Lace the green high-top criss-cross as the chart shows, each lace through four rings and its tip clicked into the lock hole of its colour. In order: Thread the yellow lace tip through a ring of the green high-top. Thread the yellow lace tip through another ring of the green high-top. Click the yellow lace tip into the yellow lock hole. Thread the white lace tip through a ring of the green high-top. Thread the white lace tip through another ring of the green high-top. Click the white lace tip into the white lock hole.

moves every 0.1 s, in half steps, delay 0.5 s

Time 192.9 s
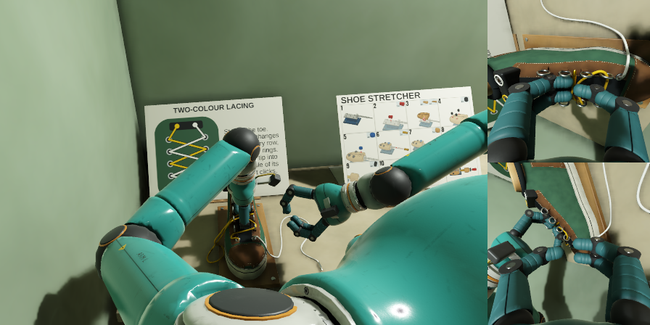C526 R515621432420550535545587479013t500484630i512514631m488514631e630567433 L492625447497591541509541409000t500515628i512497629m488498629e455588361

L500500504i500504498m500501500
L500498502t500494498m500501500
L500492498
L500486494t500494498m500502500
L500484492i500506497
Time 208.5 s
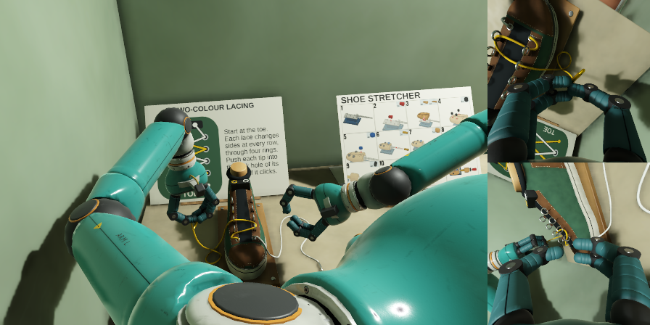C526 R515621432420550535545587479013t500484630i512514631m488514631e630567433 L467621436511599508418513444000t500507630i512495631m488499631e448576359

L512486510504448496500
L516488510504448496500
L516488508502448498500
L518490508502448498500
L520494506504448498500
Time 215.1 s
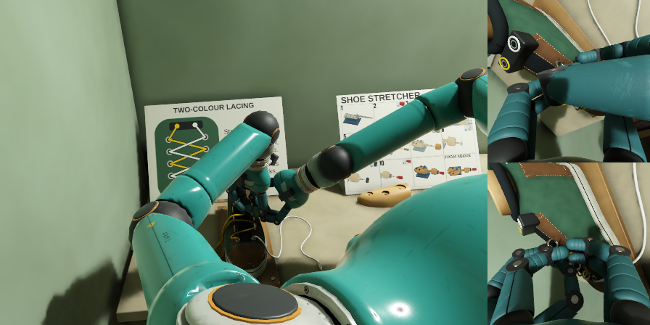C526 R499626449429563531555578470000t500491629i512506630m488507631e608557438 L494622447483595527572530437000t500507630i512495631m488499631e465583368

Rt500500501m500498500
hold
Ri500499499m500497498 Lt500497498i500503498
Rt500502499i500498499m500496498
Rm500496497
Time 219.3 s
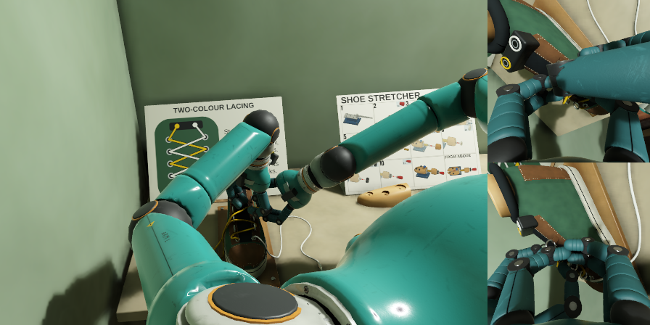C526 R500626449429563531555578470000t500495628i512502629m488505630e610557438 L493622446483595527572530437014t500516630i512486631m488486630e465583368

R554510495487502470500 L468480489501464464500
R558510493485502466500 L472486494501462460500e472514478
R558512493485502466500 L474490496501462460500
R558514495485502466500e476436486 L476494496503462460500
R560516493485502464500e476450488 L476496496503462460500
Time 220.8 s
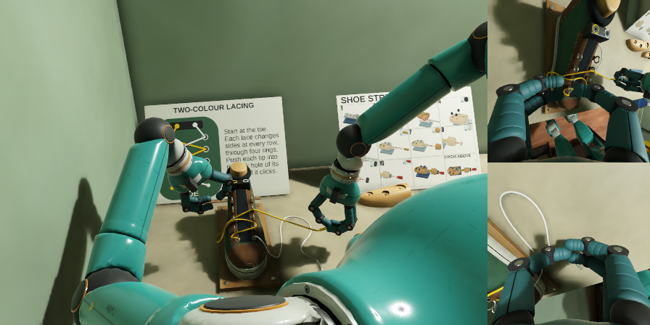C526 R546642446490599506587512452000t500495628i512502629m488505631e610536434 L476613439542580543584448515012t500515630i512486631m488486630e449601347

R512520500 L490516490503464462500
R508512500 L492514490501466464500
Rt500504497m500497499 L494512492500476474500
Rt500502498i500499500m500498500 L496508496502484484500
R500502500 L498504500500492492500
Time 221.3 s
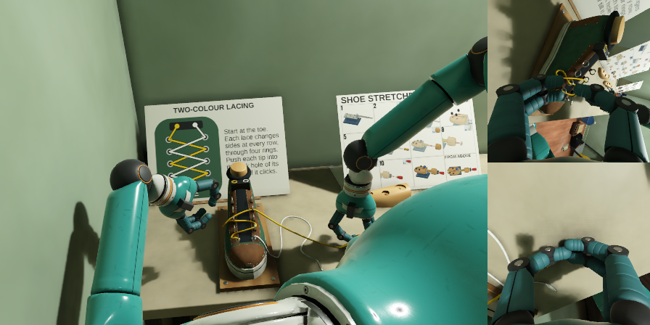C526 R557652445499600501588501452000t500495628i512502629m488505631e612542435 L473616436550561562549421538012t500515630i512486631m488486630e452618335

hold
L500500500
hold
hold
hold
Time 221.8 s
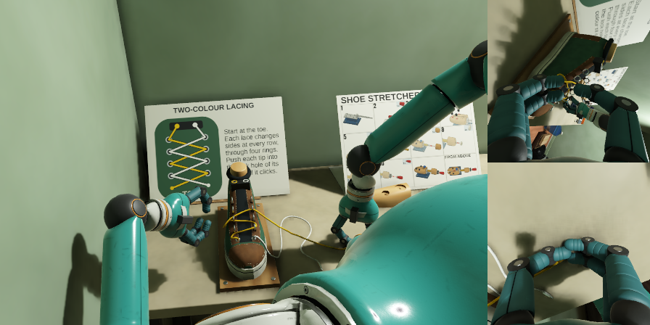C526 R558653445499600502588501452000t500494629i512503630m488505630e612543435 L472619435548549572522413545012t500515630i512486631m488486630e457626328

Rt500502499i500499500m500499500
Rt500501500i500499500m500499500
Rt500498500i500502500m500502500
Rt500497500i500503500m500503500
Rt500495500i500505500m500505500
R500500500t500491501i500511500m500510500
Rt500481500i500518500m500516500
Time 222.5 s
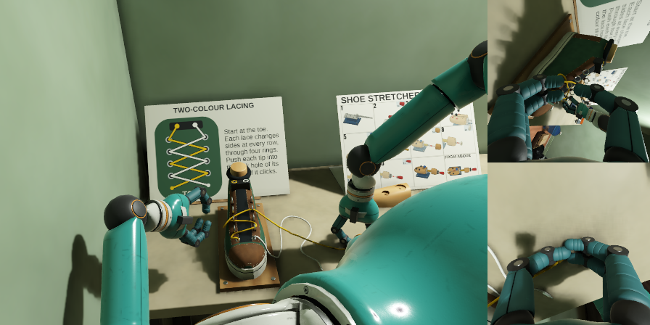C526 R558653445499600501588501452000t500494629i512503630m488504630e612543435 L472619435549549572522413545012t500515630i512486631m488486630e457626328

Rt500479500i500519500m500519500
Rt500481500i500512501m500513501
Rt500487501i500505501m500505501
Rt500489503i500500501
Rt500499504i500498500m500497500
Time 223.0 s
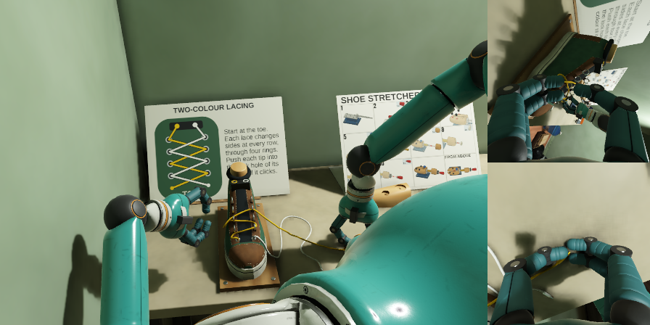C526 R558653445500600502588501452006t500487629i512510630m488510630e612543435 L472619435549549572522413545012t500515630i512486631m488486630e457626328

Rt500506502i500495499m500495499
Rt500510500i500494498m500494498
Rt500509498i500496498
Rt500506497
Rt500504499i500505502m500505502
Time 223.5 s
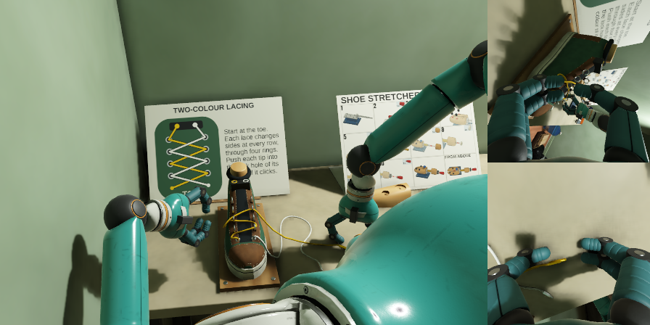C526 R558653445499600502588501452043t500464630i512523630m488524630e612542435 L472619435549549572522413545012t500515630i512486631m488486630e457626328

hold
R500494500t500501501i500505502
R500488500i500503501m500503501
R496478500500508500500t500499500
R492464498498520500500
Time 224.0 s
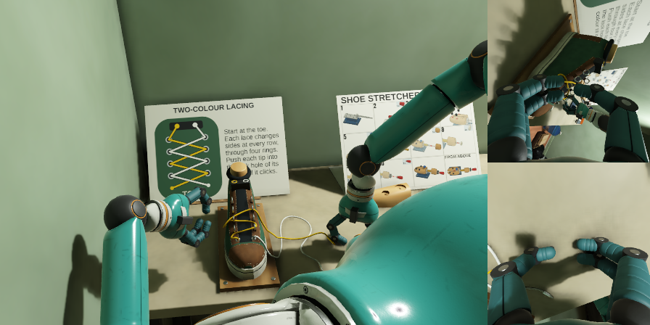C526 R558653445499600502588501452027t500474629i512518628m488518629e612543435 L472619435549549572522413545012t500515630i512486631m488486630e457626328

R486462496498538500500e496476494
R480470494500556500500e484478496
R480482494500564498500e480484498
R478494494500568498500e476494502
R478500494500568500500e474496502
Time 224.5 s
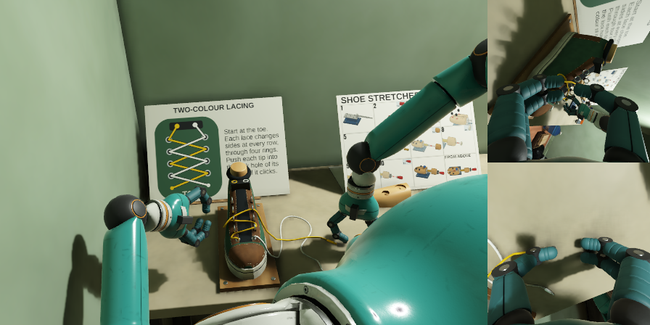C526 R557649445500600501585501448031t500475629i512524631m488524631e613540435 L472619435549549572522413545012t500515630i512486631m488486630e457626328

R478502492498568500500e474498502
R476498494500568500500e474494500
R476502494500568500500e472498502
R478504496500568500500e474498502
R480506494500564502500e480502502
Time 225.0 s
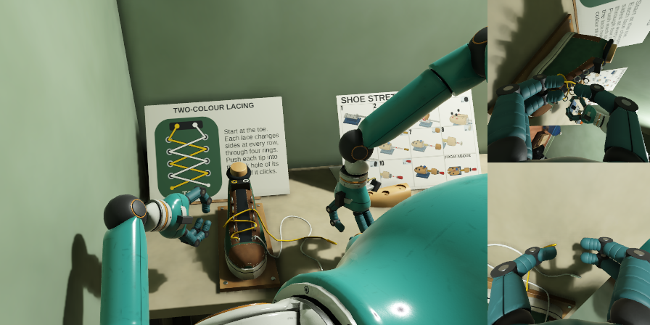C526 R552644443501600501545501410032t500475629i512524631m488524631e608536434 L472619435549549572522413545012t500515630i512486631m488486630e457626328

R482506494502552502500e494512504
R488506496502538502500e500516504
R494504500500522502500
hold
hold
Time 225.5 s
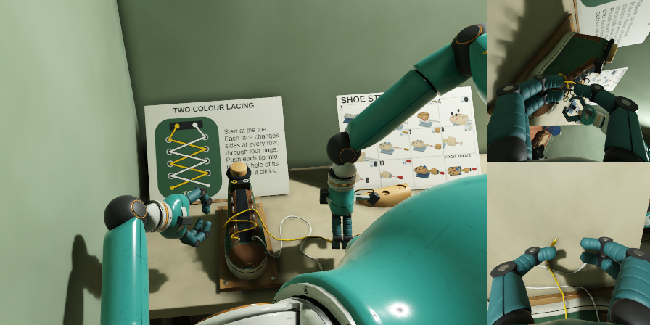C526 R546644441501600501481501402032t500475629i512524631m488524631e601536434 L472619435549549572522413545012t500515630i512486631m488486630e457626328

hold
hold
hold
R500500504500508500500
R498502510500516500500
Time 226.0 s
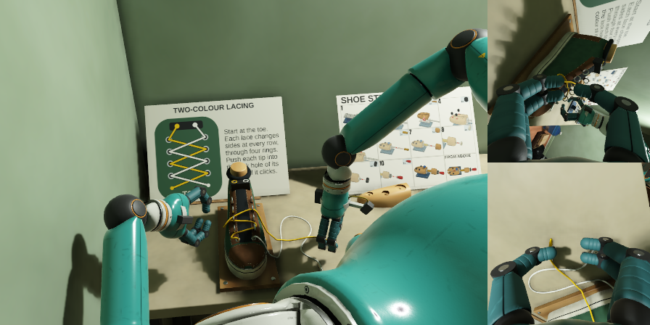C526 R543645441500600501458501409032t500475629i512524631m488524631e601538435 L472619435549549572522413545012t500515630i512486631m488486630e457626328

R498506518500528500500
R498506524500540500500
R496506528500548500500
R495508530500550500500e488506502
R495508530500548500500e486506502
R496506528500544500500e490506502
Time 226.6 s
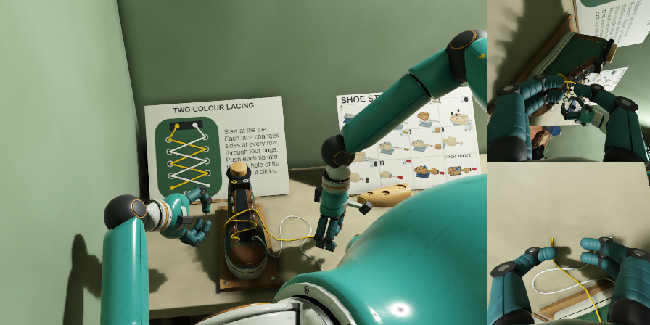C526 R543646443500600502447501415032t500475629i512524631m488524631e600539435 L472619435549549572522413545012t500515630i512486631m488486630e457626328

R498504520500534500500e494506500
R498502512500520500500e496504500
R498500506500508502500e498500500
hold
R500500500500500500500
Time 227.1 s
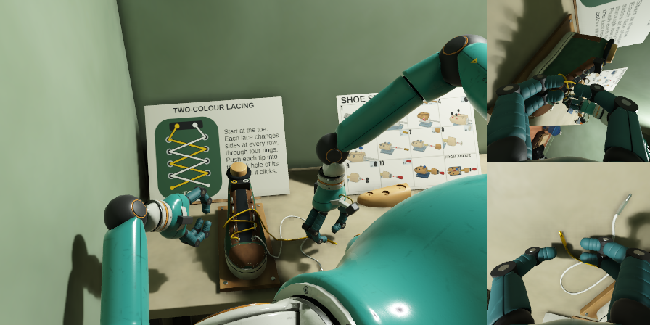C526 R542648451500600501415501447032t500475629i512524631m488524631e598541436 L472619435549549572522413545012t500515630i512486631m488486630e457626328

hold
R500500500
L500500500
hold
hold
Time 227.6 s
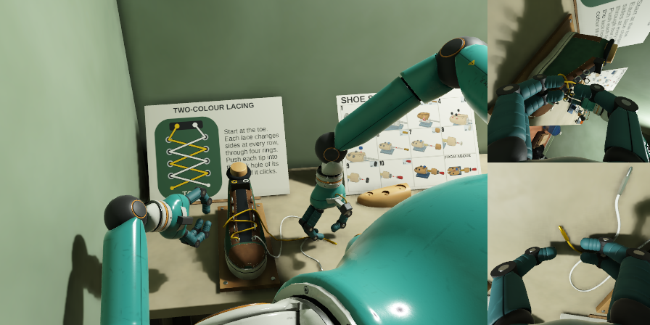C526 R542648452500600501410501456032t500475629i512524631m488524631e597541436 L472619435549549572522413545012t500515630i512486631m488486630e457626328

R502508498500496500500
R504516496502492500500
R504520498
R502520500500498500500
R500516500
R498510500
R500506500
hold
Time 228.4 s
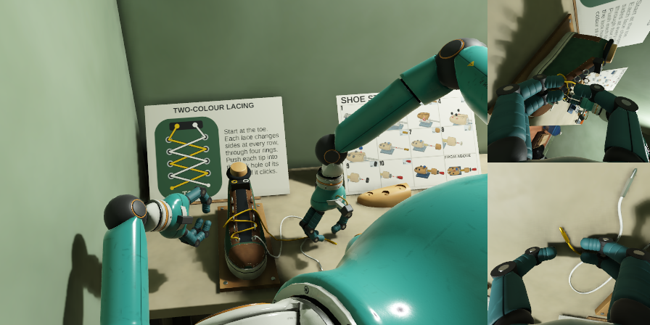C526 R542650452500600502412501452032t500475629i512524631m488524631e597543436 L472619435549549572522413545012t500515630i512486631m488486630e457626328

hold
hold
hold
R502506500i500501501
Rt500500501
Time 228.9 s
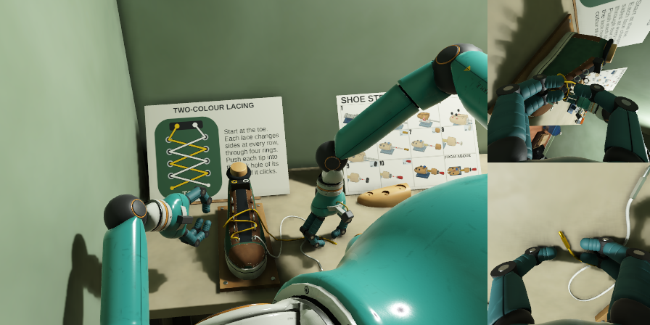C526 R542653452500600502412501452032t500475629i512523630m488524630e596544436 L472619435549549572522413545012t500515630i512486631m488486630e457626328

hold
Ri500502502
Rm500501501
Rt500500501
hold
R500508500
Rt500504500i500497501m500496500
Rt500505500i500496500
Ri500496500m500495500
Ri500496501m500496501
Rt500502501i500496501m500496501
Ri500496501m500496501
Rt500503501i500496501m500495501
Rt500503500i500496500m500495500
Rt500504500i500496500m500495500
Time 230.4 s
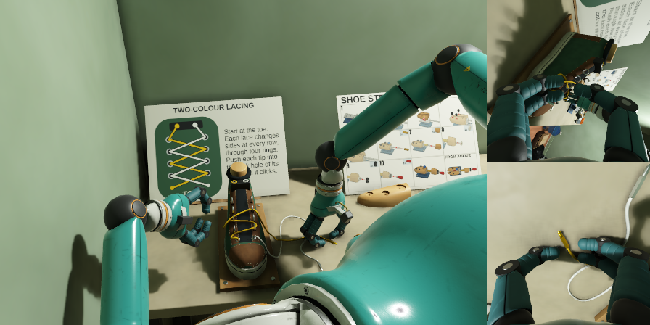C526 R542653452500600502412501452023t500480629i512519630m488519630e596545436 L472619435549549572522413545012t500515630i512486631m488486630e457626328

Ri500496500m500495500
Rt500503501i500496501m500496501
Rt500503501i500496501m500496501
Rt500504501i500496501m500496501
Rt500504500i500496500m500495500
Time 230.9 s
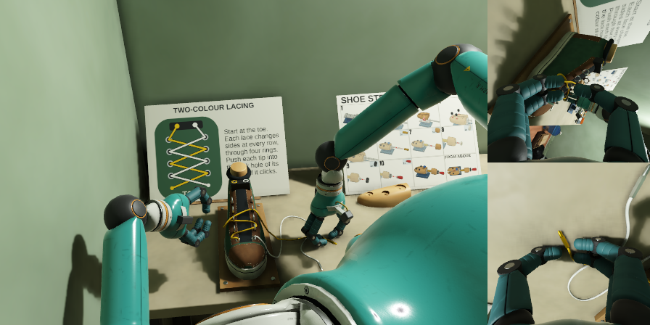C526 R542653452500600502412501452013t500483629i512514630m488513630e596545436 L472619435549549572522413545012t500515630i512486631m488486630e457626328

Rt500504500i500496500m500495500
Rt500504501i500496501m500495501
Rt500504501i500496501m500496501
Rt500504501i500501501
Rt500501499i500499499m500499499
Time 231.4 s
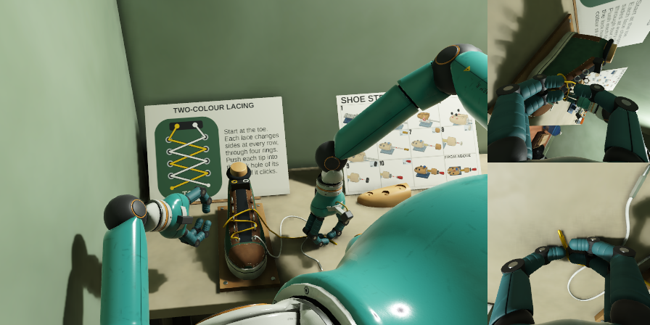C526 R542653452500600502412501452001t500489629i512508630m488506630e596545436 L472619435549549572522413545012t500515630i512486631m488486630e457626328

Rt500503498i500497499m500497498
Rt500505497i500495498m500495497
hold
hold
hold
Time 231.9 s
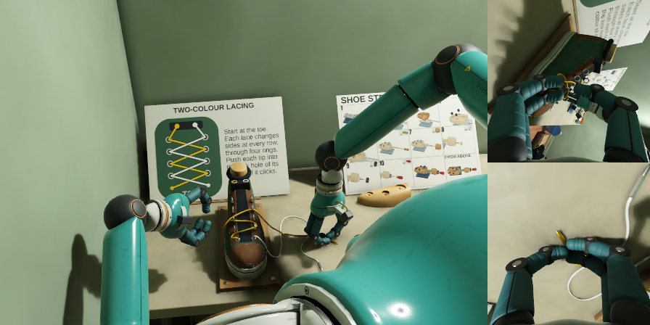C526 R542653452500600502412501452000t500492630i512506630m488502631e596545436 L472619435549549572522413545012t500515630i512486631m488486630e457626328

R504502500
R504494500
R502480500
R500470498t500503498i500497498m500497498
R500474498t500502499i500498499m500498499
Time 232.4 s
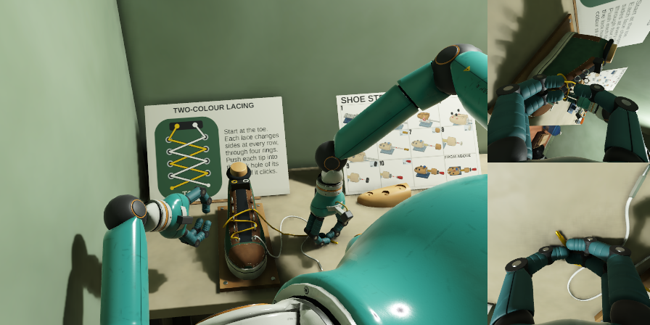C526 R542653452500600502412501452000t500492629i512505630m488502630e596545436 L472619435549549572522413545012t500515630i512486631m488486630e457626328

R500484500
R500494500
R500498500
hold
hold
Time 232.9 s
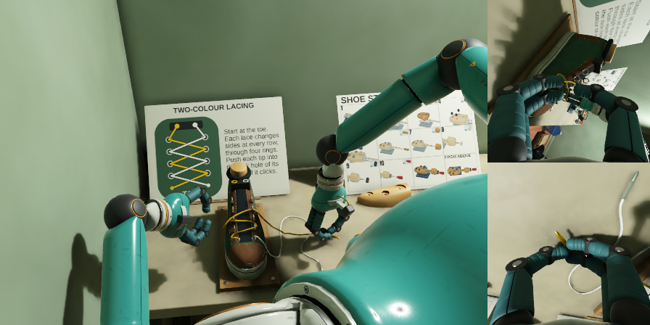C526 R542648452500600502412501452000t500492630i512505631m488502631e598541436 L472618435549549572522413545012t500515630i512486631m488486630e457626328

hold
R498486500500506506500e508486496
R494464498502514512500
R490434494504526520500
R486414492505536530500
R482398492507540534500e568442471
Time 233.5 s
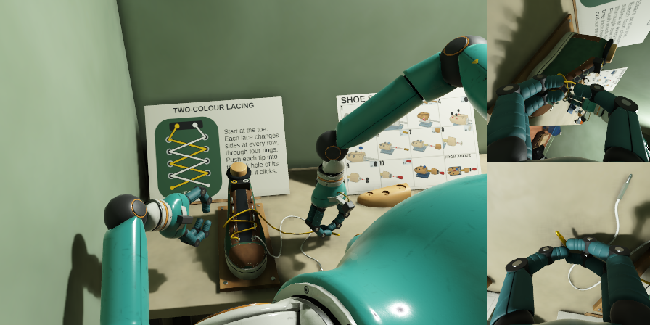C526 R542647452500600502412501452000t500492630i512505631m488502631e599541436 L472619435549549572522413545012t500515630i512486631m488486630e457626328

R482394490507542534500e563446467
R480392490505542536500e561454465
R480392492503542536500e561462465
R482390492501540534500e557468467
R480388492499536534500e551474465
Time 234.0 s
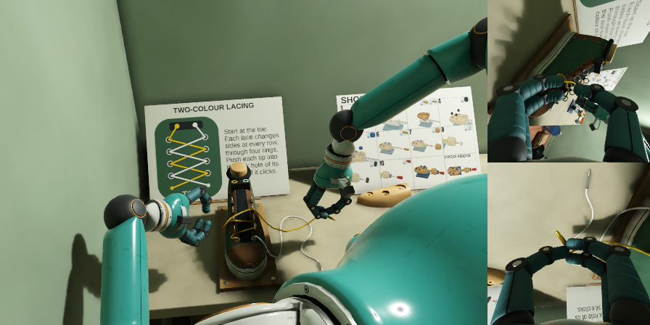C526 R538627451479597509405482476000t500492630i512505631m488502631e612529431 L472619435549549572522413545012t500515630i512486631m488486630e457626328

R480388492497532534500e547478467
R484392492495528534500e542488471
R484386492495526534500e544490471
R484388492493526536500e534490473
R482392492491528536500
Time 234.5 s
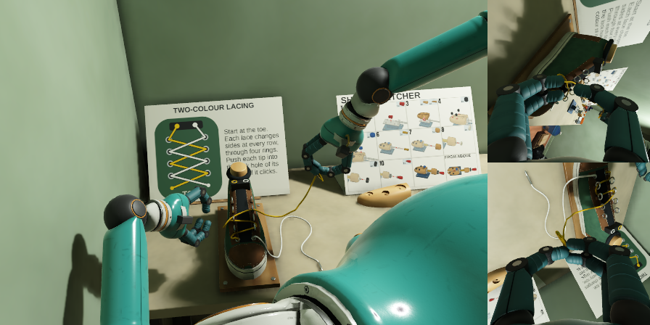C526 R532596449454585526414450511000t500492630i512505631m488502631e628518421 L472618435549549572522413544012t500515630i512486631m488486630e457626328

R480394492491532536500
R480424496485538532500
R480460498480544528500
R478506502474546516500
R480546506468544505500e444474511
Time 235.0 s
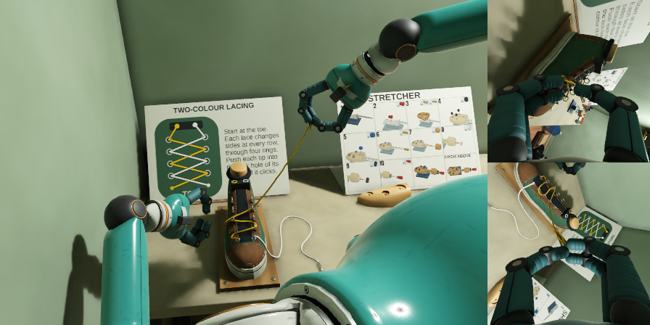C526 R527564447436568536441427534000t500492630i512505631m488502631e638515413 L472619435549549572522413545012t500515630i512486631m488486630e457626328

R482570508464544499500e434480517
R482580510462544495500e426486521
R482584510464542491500e416490521
R480582508466544487500e410492518
R478578508468546483500e402500518
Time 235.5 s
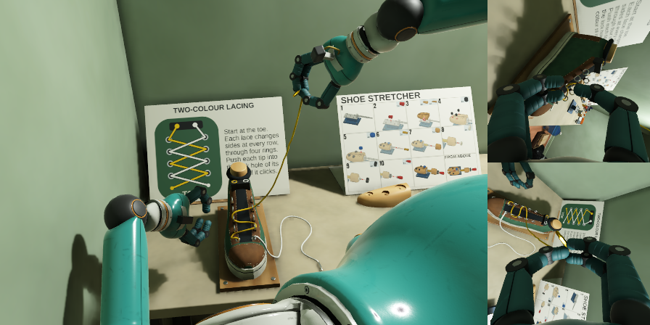C526 R522558447441565548476429566000t500492630i512505631m488502631e631509413 L472619435549549572522413545012t500515630i512486631m488486630e457626328

R478572508472546482500e398506514
R478574510476546478500
R474572510478544476500
R466578509478542476500
R460582507482538478500
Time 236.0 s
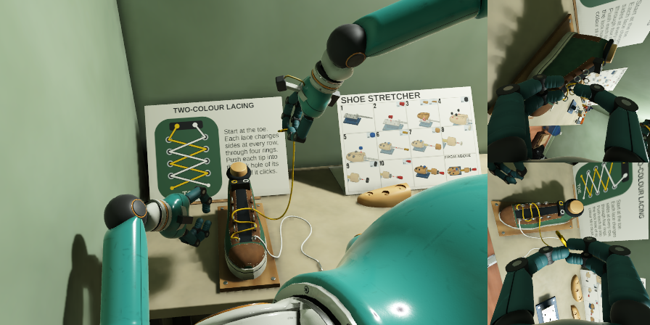C526 R517581449469584543506456590000t500492630i512505631m488502631e607507419 L472618435549549572522413545012t500515630i512486631m488486630e457626328

R454572501488528482500
R450556497494520486500e410554488
R448548495496516490500e416552483
R450546495496514492500
R462542501
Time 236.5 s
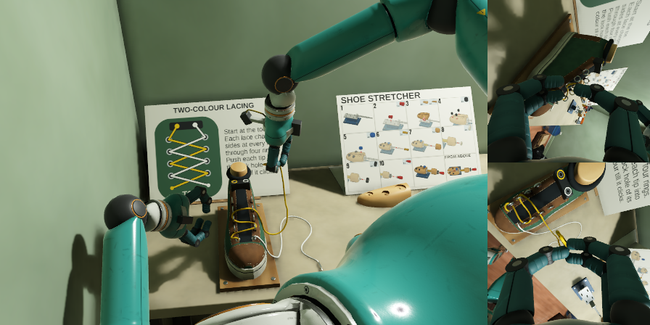C526 R509603451504595530536471589000t500492630i512505631m488502631e576518422 L472619435549550572522413545012t500515630i512486631m488486630e457626328

R474530508500502498500
R486520508
R494512504
R498506502502500502500
R500502502
